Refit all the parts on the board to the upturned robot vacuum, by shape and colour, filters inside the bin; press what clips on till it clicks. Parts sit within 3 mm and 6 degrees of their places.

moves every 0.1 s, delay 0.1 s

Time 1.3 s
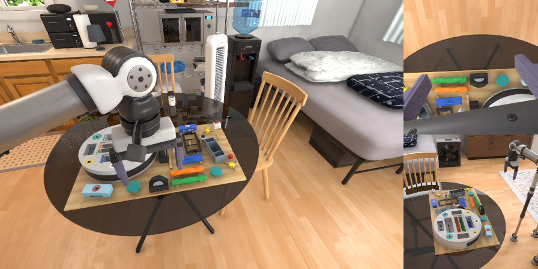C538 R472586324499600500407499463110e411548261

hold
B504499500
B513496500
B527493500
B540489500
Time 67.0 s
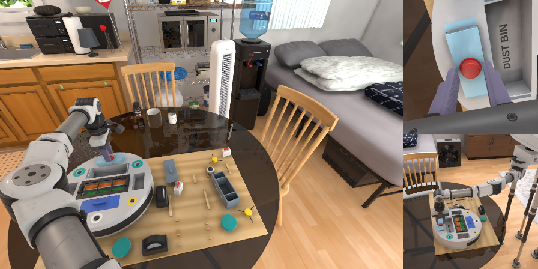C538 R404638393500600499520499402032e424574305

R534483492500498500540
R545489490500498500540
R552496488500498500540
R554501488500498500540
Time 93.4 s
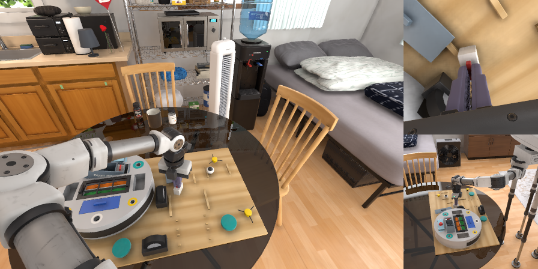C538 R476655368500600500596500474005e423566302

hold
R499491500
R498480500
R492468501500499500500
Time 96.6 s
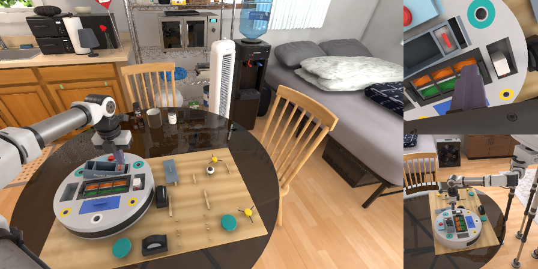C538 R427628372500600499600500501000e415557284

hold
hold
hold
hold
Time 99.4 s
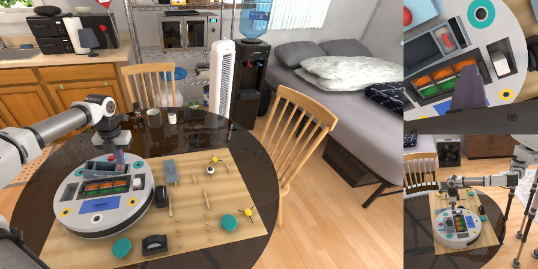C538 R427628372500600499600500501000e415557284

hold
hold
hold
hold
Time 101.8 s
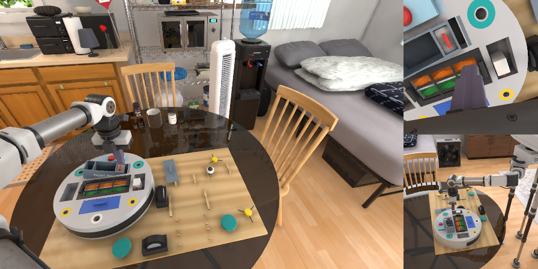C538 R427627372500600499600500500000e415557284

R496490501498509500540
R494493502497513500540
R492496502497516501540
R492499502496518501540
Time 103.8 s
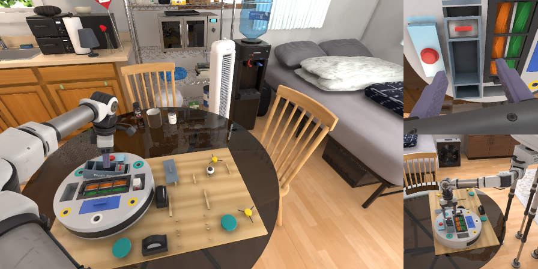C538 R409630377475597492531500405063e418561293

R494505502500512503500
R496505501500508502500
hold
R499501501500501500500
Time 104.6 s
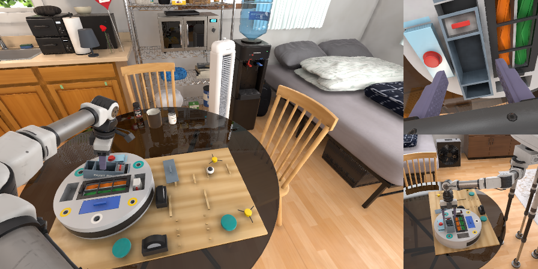C538 R408632378472596495519500402063e418561292

hold
hold
R497510500
R494520500
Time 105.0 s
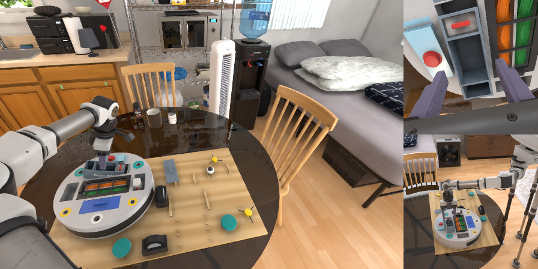C538 R407633378472596495519500402063e418562293

R493523499499500500500
R495517500
R497509500
hold
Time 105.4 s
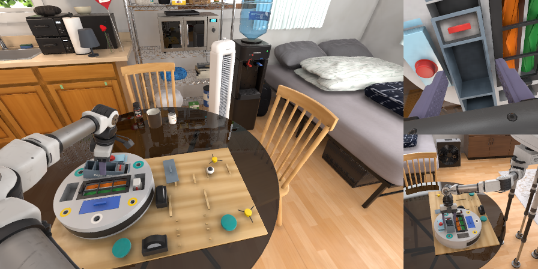C538 R405640378472596494519500402063e417566293

hold
R500500500500500500460
R501500500500500500460
R501500500500500500460
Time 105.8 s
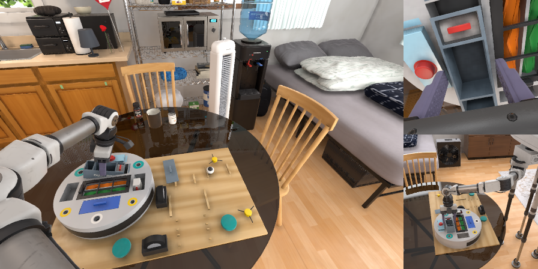C538 R405640378472596494519500402063e417566293

hold
R500500500500500500460
R500500500500500500490
R500500500500500500490
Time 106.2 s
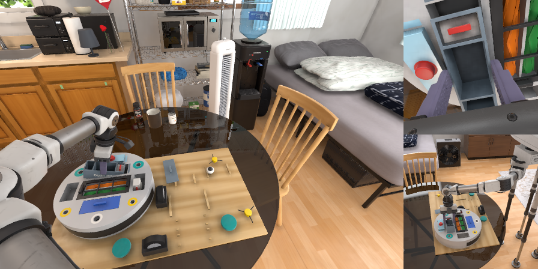C538 R405640378472596494519500402051e417566293

R500500500500500500490
hold
hold
hold
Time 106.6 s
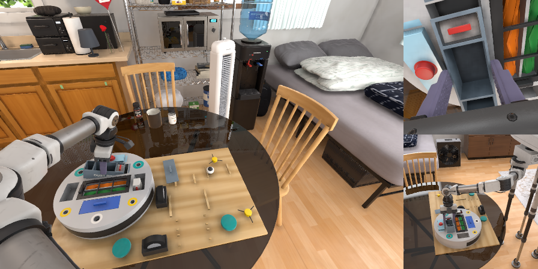C538 R405640378472596494519500402051e417566293

hold
hold
hold
R500497500500500499500
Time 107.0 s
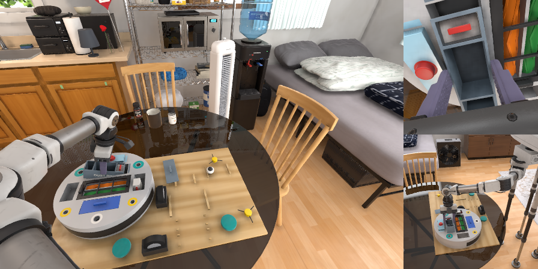C538 R405640378472596494519499402051e417566293

R500495500501500496500
R501492500501500493500
R502491500502500491500
R504491501502500489500
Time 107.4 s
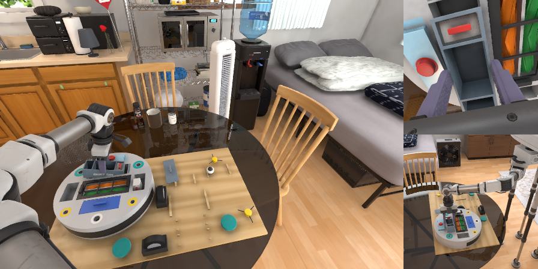C538 R406637378482598496519499402051e416566292

R504491501502500488500
R503492501502500489500
R503494500502500490500
R502496500502500492500
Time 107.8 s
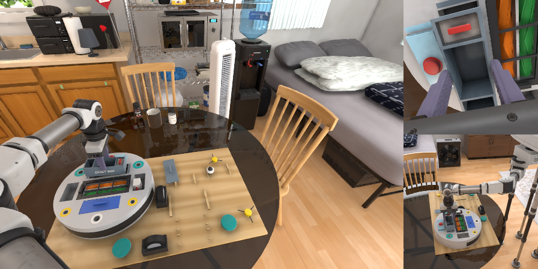C538 R407635378497600499519499402051e414568290

R501497500501500495500
hold
R500499500500500499500
hold
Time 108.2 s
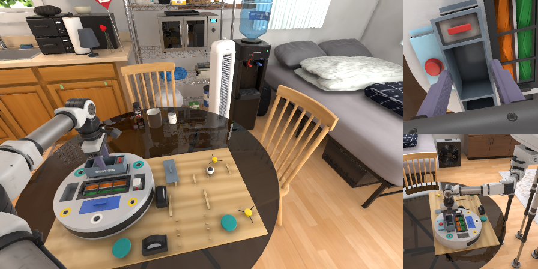C538 R407634378501600499519499402051e414569289

hold
hold
hold
hold
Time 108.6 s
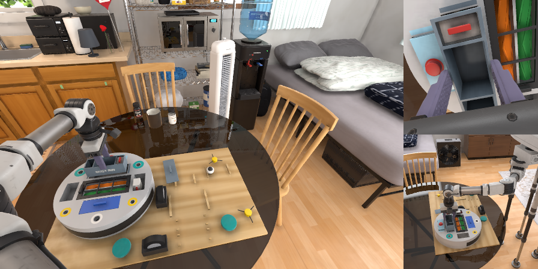C538 R407634378501600499519499402051e414569289

hold
R501502500
R501505501
R500507500
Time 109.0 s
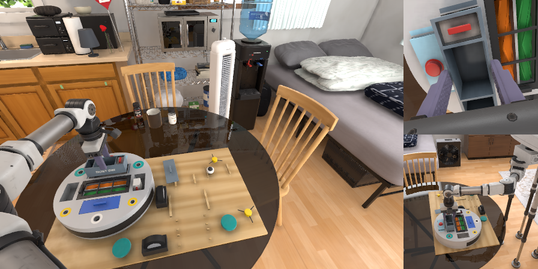C538 R408635378501600499519499402051e414570289

R500509500
R500511500
R500513500
R500513500
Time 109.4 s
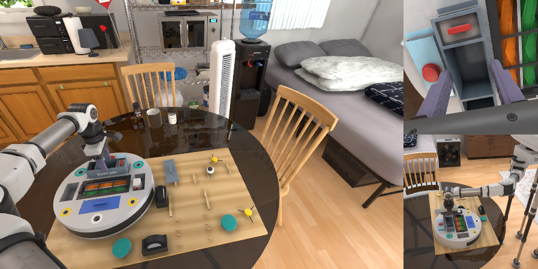C538 R407639378501600499519499402051e414572289

R500513500
R500512500
R500512500
R500508500
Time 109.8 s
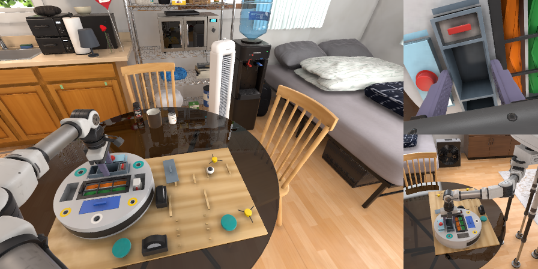C538 R408645378501600499519499402051e414575290

hold
hold
R500502500500500500510
R500502500500500500505
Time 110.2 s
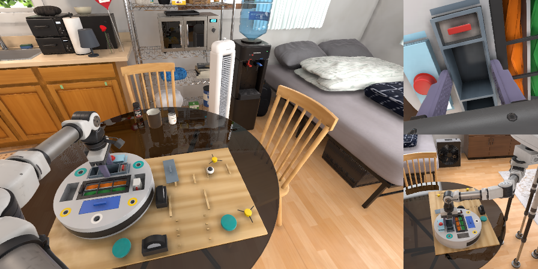C538 R407645379501600499519499402051e414575290

hold
hold
hold
hold
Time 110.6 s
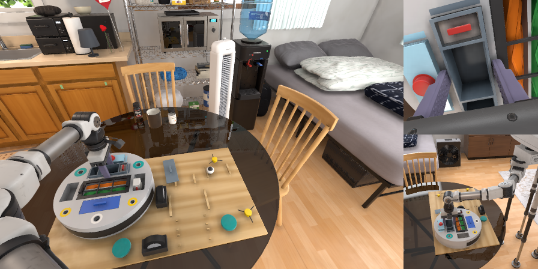C538 R408646378501600499519499402056e414575290

hold
hold
hold
hold
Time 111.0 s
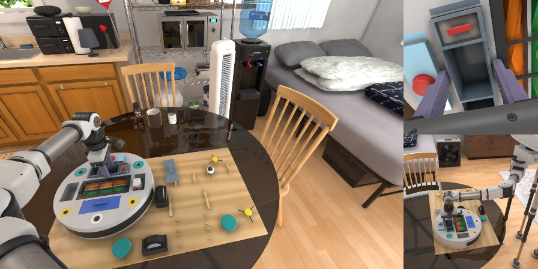C538 R407646378501600499519499402056e414575290

hold
hold
hold
hold
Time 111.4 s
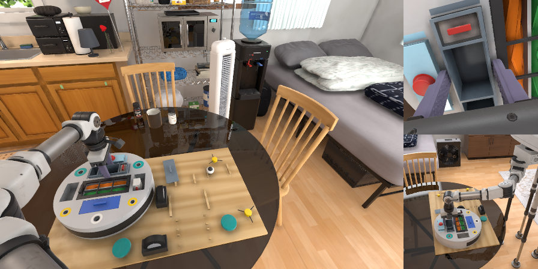C538 R407646378501600499519499402056e414575290

hold
hold
hold
hold
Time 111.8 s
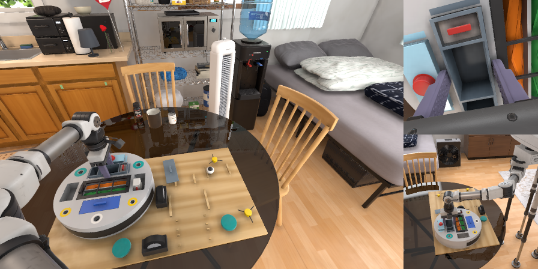C538 R407646378501600499519499402056e414575290

hold
hold
hold
hold
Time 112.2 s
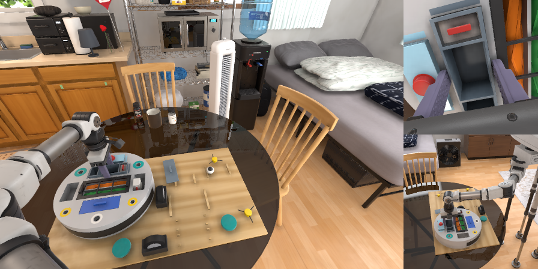C538 R407646378501600499519499402056e414575290

hold
hold
hold
hold
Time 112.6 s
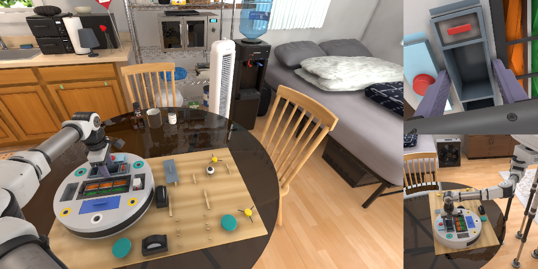C538 R407646378501600499519499402056e414575290

hold
hold
hold
hold
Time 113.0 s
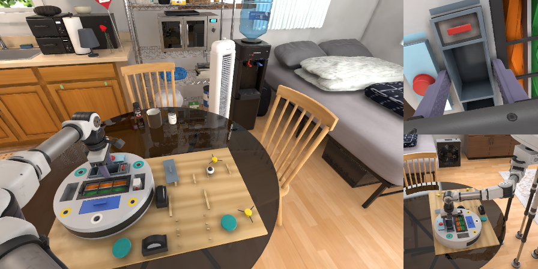C538 R407646378501600499519499402056e414575290

hold
hold
hold
hold
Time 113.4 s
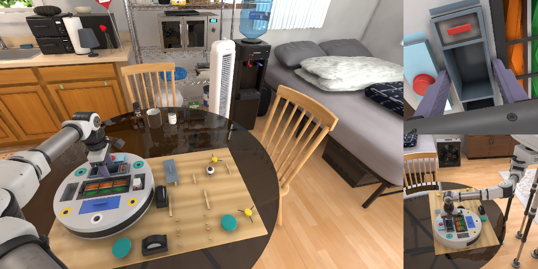C538 R407646378501600499519499402056e414575290

hold
hold
hold
hold
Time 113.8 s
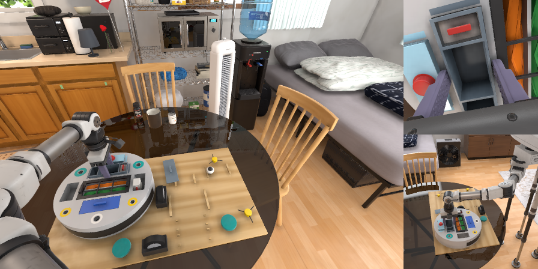C538 R407646378501600499519499402056e414575290

hold
hold
hold
hold
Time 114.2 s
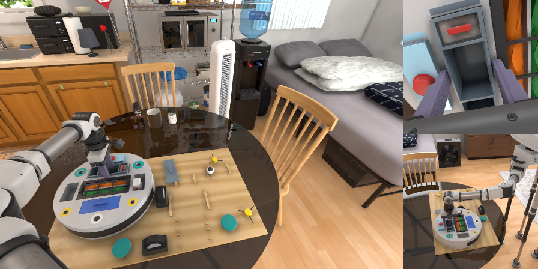C538 R407646378501600499519499402056e414575290

hold
hold
hold
hold
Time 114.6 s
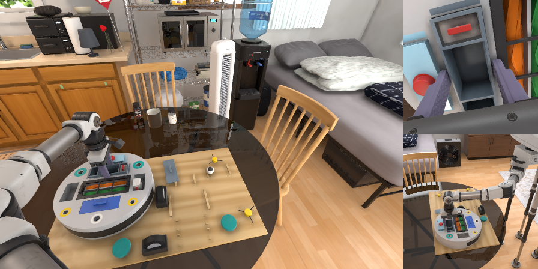C538 R407646378501600499519499402056e414575290

hold
hold
hold
hold
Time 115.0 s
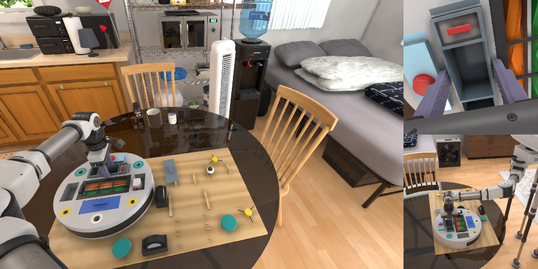C538 R407646378501600499519499402056e414575290

hold
hold
hold
hold
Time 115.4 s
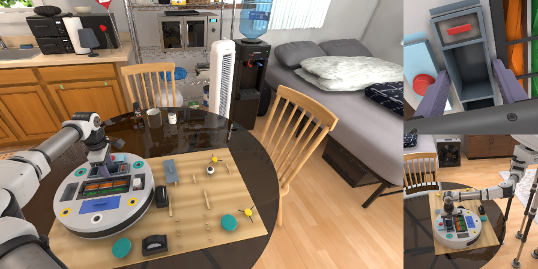C538 R407646378501600499519499402056e414575290

hold
hold
hold
hold
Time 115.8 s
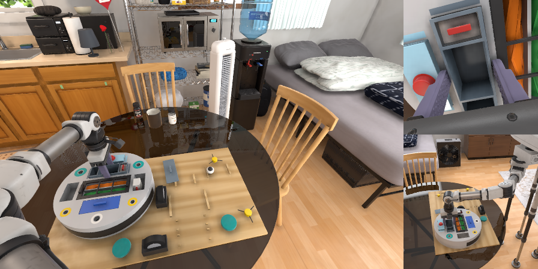C538 R407646378501600499519499402056e414575290

hold
hold
hold
hold
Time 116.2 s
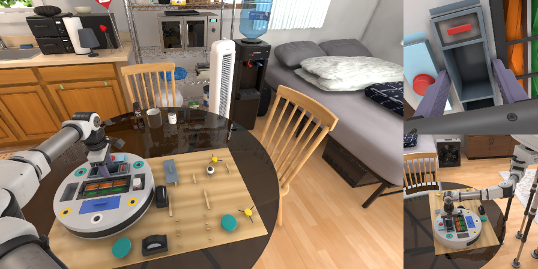C538 R407646378501600499519499402056e414575290

R500490500
R500480500500499500500
R503475498500497498500
R506478496501494496479
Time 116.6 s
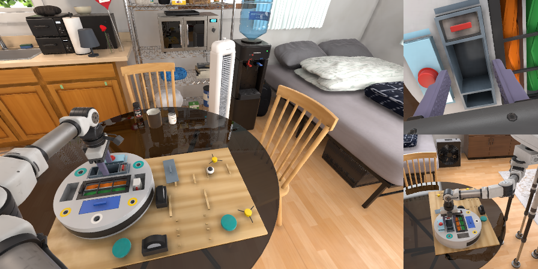C538 R408639378502600499520499402056e414572289

R509482494502489494500
R512487492503485492500
R515492491503483491500
R516496490504483490500
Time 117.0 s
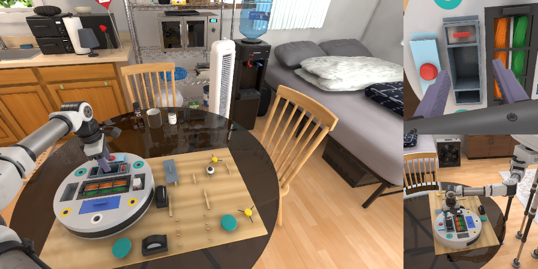C538 R413633375513599505542500409036e411570283

R516498491505483490500
R515500491505483491500
R514500492506482491500
R514501492506482491500
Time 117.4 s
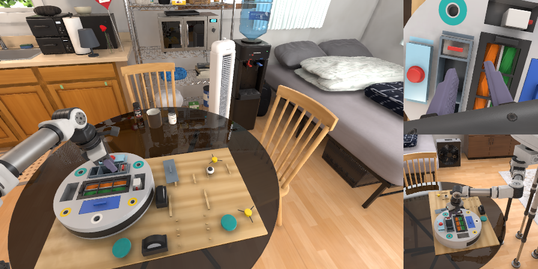C538 R419633372521596516560500420035e407572272

R514502492507483492500
R514502492507483493500
R513501492508483493500
R513501492508483493500
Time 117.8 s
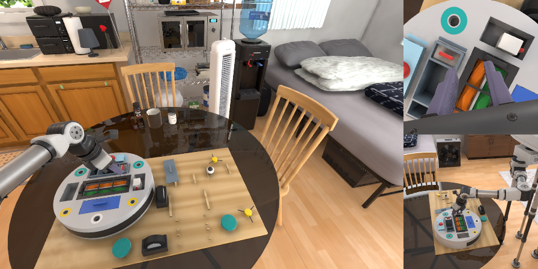C538 R425634368525591534580500440035e404575260

R513501492508483494500
R513502492509483495500
R512502492509482495500
R511502492509482496500
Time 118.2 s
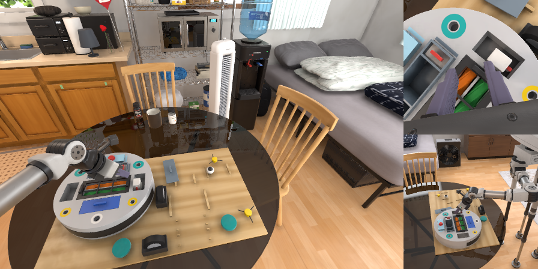C538 R430635365522584549591500459035e403575248

R511501492509483497500
R511502492510483497500
R511502491510483497500
R511503491510483498500
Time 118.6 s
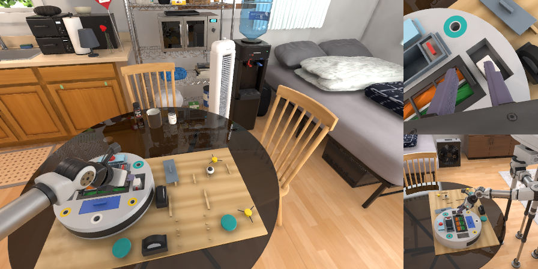C538 R434635362511576564599500483035e404573239

R511503491510482499500
R510503491510482499500
R509503492510483500500
R507504493508485501500
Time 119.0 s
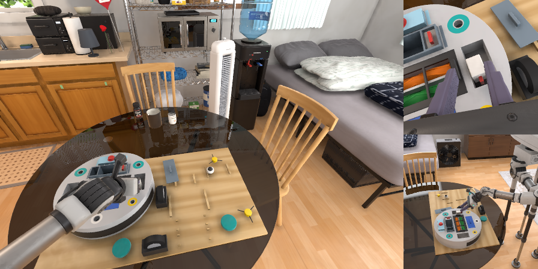C538 R439636358494566575600500507035e404589233

R505504495506489501500
R503504496504493501500
R502503498503496501500
hold
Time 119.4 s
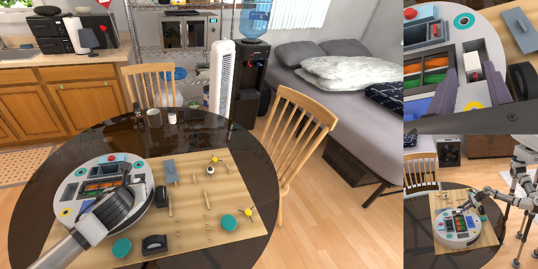C538 R441638356484560578598500519035e406601231

hold
hold
hold
hold
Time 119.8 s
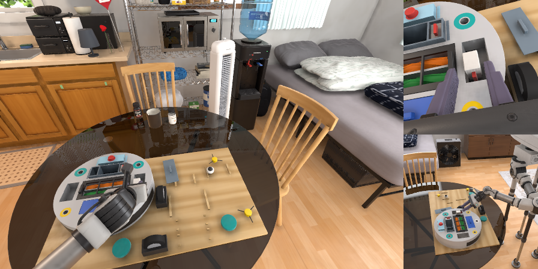C538 R441638356484560578598501520035e406601231

hold
R499501501
R498507509
R497513517
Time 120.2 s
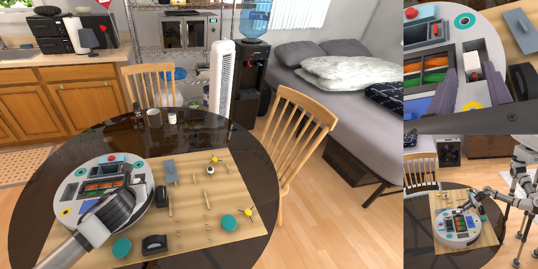C538 R440640359484560578598501520035e406602233

R497515519
R498511515e499504515
R499506509e499500510
Re499500502
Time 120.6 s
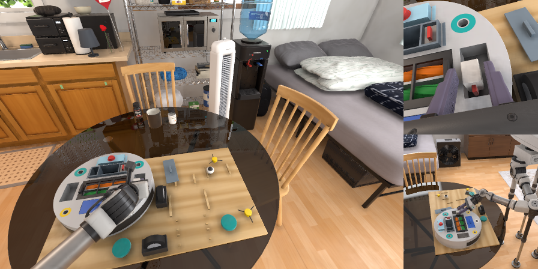C538 R439644364484560578598501520035e406604239

hold
R500500499500500500485
hold
R500500500
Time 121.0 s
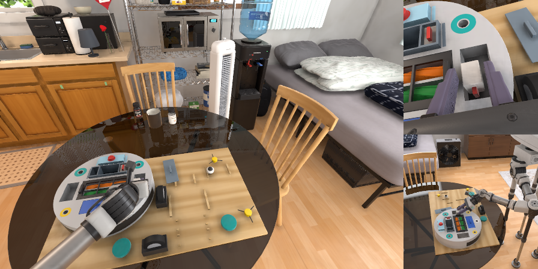C538 R439644364484560578598501520032e406605238

hold
hold
hold
R500500500500500500496
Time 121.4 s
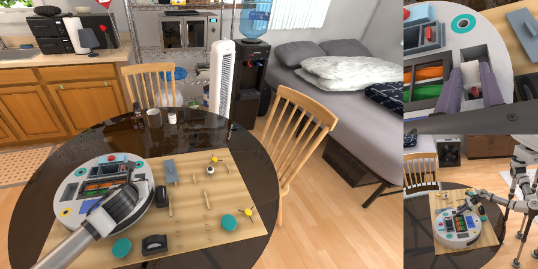C538 R439644364484560578598501520023e406605239

hold
hold
hold
hold
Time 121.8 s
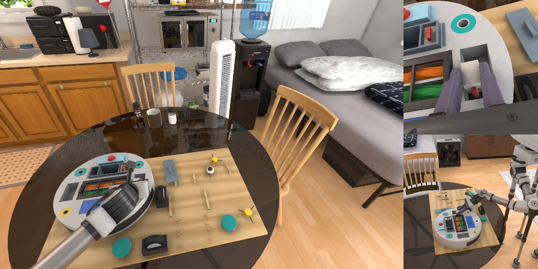C538 R439644364484560578598501520023e406605239

hold
hold
R500490500
R500480500
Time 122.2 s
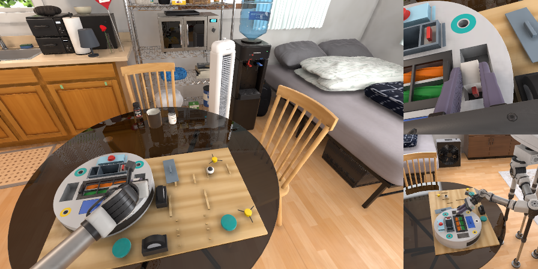C538 R439643364484560578598501520023e406604239

R500468500499500500500
R501463500498500500500
R505464501495500499500e494462513
R508470502492500498500
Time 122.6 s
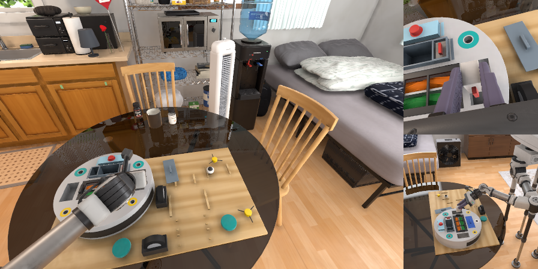C538 R440627364485564575598501520023e404593241

R512479503488500498500
R516488503484500497500
R518496503481500496500
R519501502481500496500
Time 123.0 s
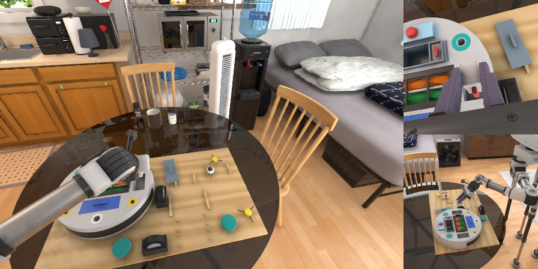C538 R447623365488580558598501519023e403578254

R520505502481500496500
R520508502481500496500
R519511502480500496500
R518512502480500497500
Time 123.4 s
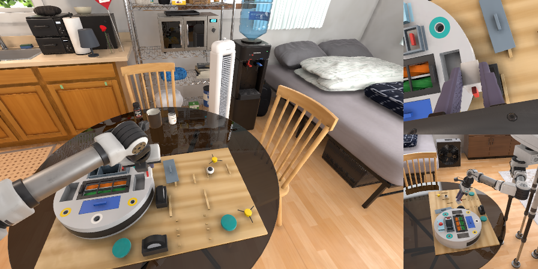C538 R455627366493594534598501519023e406572270

R519513501481500497500
R519514501481500496500
R519514501481500496500
R518514502481500496500
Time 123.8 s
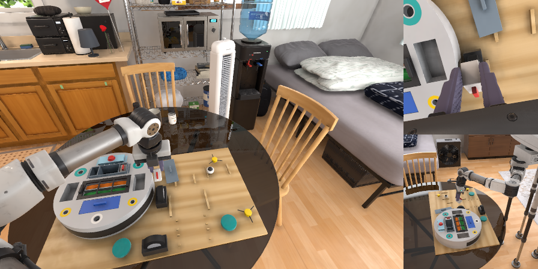C538 R462631366497599511598501519023e412571286

R518514501482500496500
R519514501482500496500
R519516501482500497500
R519517501481500497500
